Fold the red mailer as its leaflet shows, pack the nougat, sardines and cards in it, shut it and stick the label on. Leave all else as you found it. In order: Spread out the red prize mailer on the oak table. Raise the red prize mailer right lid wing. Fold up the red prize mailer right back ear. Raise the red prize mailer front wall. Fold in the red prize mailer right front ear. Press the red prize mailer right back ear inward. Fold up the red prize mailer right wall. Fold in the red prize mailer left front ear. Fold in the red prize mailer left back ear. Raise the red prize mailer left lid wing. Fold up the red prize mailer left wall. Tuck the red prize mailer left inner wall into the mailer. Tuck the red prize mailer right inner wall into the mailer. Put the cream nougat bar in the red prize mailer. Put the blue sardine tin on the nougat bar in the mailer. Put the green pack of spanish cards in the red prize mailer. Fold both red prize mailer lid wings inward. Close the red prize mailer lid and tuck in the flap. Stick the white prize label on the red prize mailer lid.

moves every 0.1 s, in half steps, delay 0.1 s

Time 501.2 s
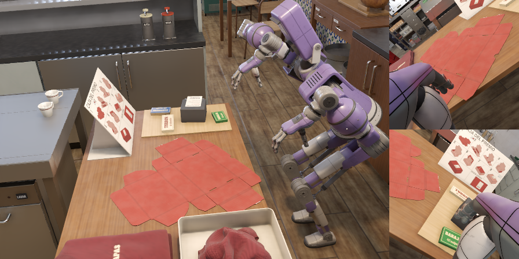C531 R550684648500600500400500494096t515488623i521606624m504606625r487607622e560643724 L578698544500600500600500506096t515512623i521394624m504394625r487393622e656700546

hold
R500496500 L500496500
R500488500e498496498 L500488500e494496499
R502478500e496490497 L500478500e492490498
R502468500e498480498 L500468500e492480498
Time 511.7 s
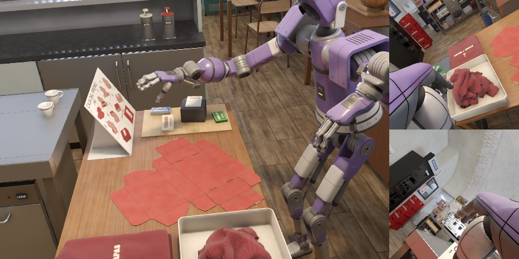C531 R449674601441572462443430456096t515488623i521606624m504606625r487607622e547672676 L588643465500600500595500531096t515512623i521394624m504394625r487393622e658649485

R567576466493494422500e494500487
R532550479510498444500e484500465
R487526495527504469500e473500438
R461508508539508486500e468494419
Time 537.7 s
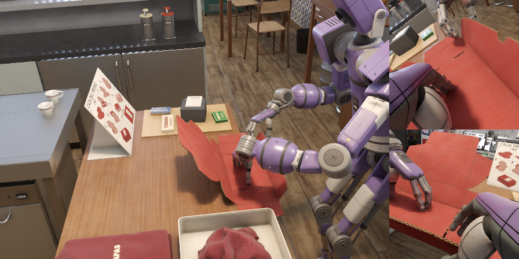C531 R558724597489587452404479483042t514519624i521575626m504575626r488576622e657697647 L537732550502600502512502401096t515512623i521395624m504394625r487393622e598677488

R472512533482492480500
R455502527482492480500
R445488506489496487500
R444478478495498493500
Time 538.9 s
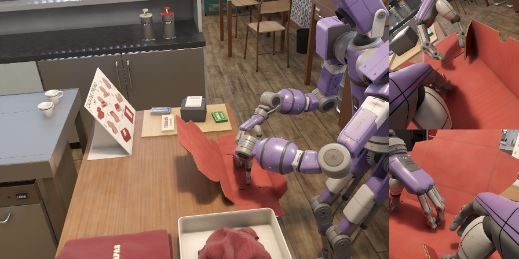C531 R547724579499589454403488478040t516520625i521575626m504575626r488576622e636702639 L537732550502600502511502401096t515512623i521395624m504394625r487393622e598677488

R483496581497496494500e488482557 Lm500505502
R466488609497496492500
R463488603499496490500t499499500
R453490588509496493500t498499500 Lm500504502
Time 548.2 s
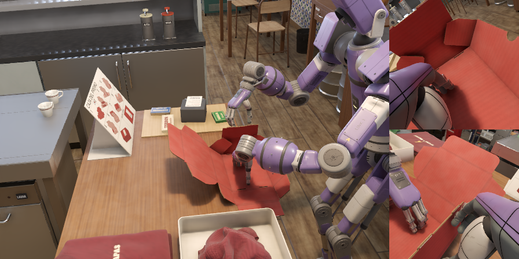C531 R537695595517597482410508458056t515514625i521588625m504582625r488581622e602691644 L536732550502600502512502401096t515512623i521395624m504393625r487393622e598677488

R484468502517478508500t500492500i500501500m500507500r500508500
R485496468513476509500t500497500i500497500m500503500r500503500 L508516497
R489518449507476509500t500492500i500504500m500507500r500507500 L509492491
R492532443505480509500t500497500i500501500m500502500r500502500 L510462483i500501500m502508502r500501500
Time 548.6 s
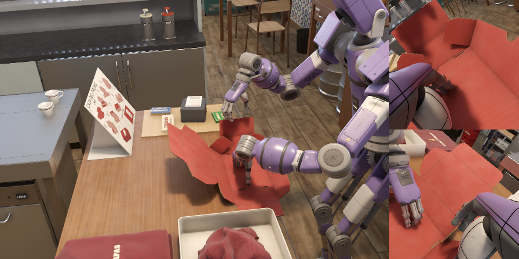C531 R534693592513599495417508444065t515507625i521588625m504587625r488588622e595687644 L537731549503600501512501401096t515512623i521395624m504395626r487393622e598676487

R498542445503482508500t500493500i500506500m500507500r500507500 L506434477496496498500m501505501
R501550448503482508500t500497500i500502500m500503500r500503500 L509428471502488496500t500497502i500502501m499500499r500504500
R501556450503482508500t500493500i500507500m500507500r500507500 L514446465507478493500m499498498
R501556448501482508500t500497500i500503500m500502500r500502500 L518470460511470491500t500494501r500502500
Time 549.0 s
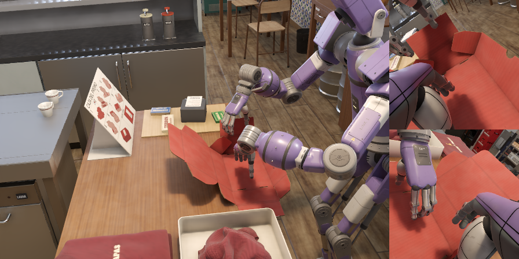C531 R534703581507600499425505434077t515500625i521593625m504593626r487594622e597690639 L539718543505600502520501402096t515511623i521398625m504399626r488397622e601672479

R501556448501482506500t500493500i500507500m500507500r500507500 L519484456513466491500t500496501i500501500r500503500
R501554450501484506500t501497500i500503500m500503500r500503500 L519488456513464489500t500488503i500506501m500503500r500506500
R500564458501486506500t501493499i500507500m500508500r500508500 L521488456513464489500t500497500i500504500m500505500r500504500
R501576468501488506500t500493498i500507499m500508500r500507500 L521488456513464491500i500504499m500505500r500505500
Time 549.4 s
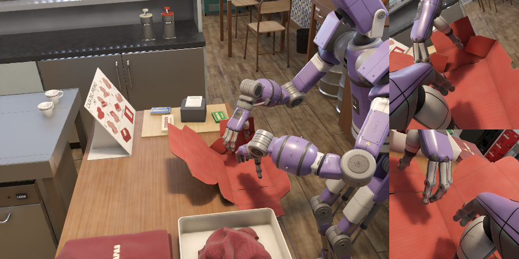C531 R534715570503600501434503425091t515494625i522600625m504600626r487600622e599692635 L543714534510599514545508411085t515502625i521403626m504401625r488402622e611672470

R502584482r500507500 L521488456513464491500t500502499i500502499m500505500r500504500
R501586494t500497499 L521488454515464490500t500499499i500504500m500505500r500505500
R500570500500500500500 L523488452515464490500t500497499i500505500m500505500r500505500
R500548500 L523490452513464491500t500495499i500506500m499505500r500505500
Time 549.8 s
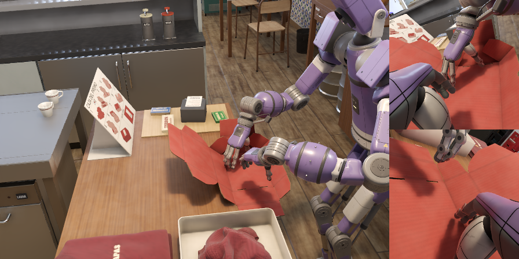C531 R534731568501600501436502423096t515488623i522606624m504606625r488607622e603695633 L548711525511596527567512427079t515501625i521407625m505408625r488407622e623669461

R502526502 L523490452513464491500t500496500i500505500m499505500r500505500
R504524502 L523492452513462489500t500495500i500506500m500505500r500505500
Rr500500499 L523492450513462489500t500494500m500505500r500504500
R502520502m500501501 L523494452513464491500i500505500m500505500r500505500
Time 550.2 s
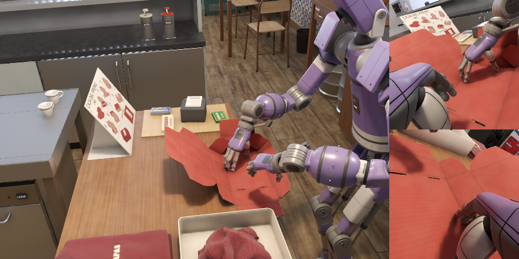C531 R533732568498600499436498423096t515488623i522606624m504605625r488606622e605696634 L553709516508592538585513449066t515495624i521414625m504414625r488414622e636663454

Rm500502501 L527504457515464494500t500495500i500504500m500505500r500504500
L532516465515466494500t500495500i500505500m500505500r500505500e549446473
L539530472515464494500t500495500i500504500m500504500r500504500
L543542476515464494500t500495500i500505500m500505500r500505500
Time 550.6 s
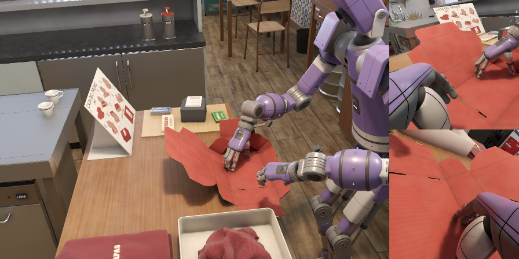C531 R533732568498600499436498423096t515487623i522606624m504605624r488607621e605696634 L560711508501587549596513475054t515489624i521420625m504420625r488419622e647652448

Rm500503502 L538550484515466495500t500495500
L529550491512472497500t500496500i500504500m500504500r500504500
L516552500510478497500t500496500
L504554504508484497500t500494500i500504500m500502500
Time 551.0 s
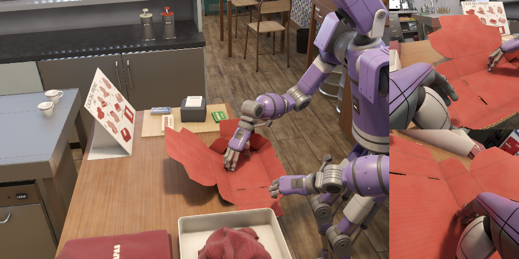C531 R533732568498600499436498423096t515488623i522606624m504605625r488607621e605696634 L567721507492582556599512497044t515484624i521424625m504424625r488424622e652650448

Rm500504501 L496538504504490498500t500499500i500501500
Rt500501500 Lt500495500i500503500m500502500
Lt500501500i500499500m500499500
Rm499505501 L498500498500500500500m500499500
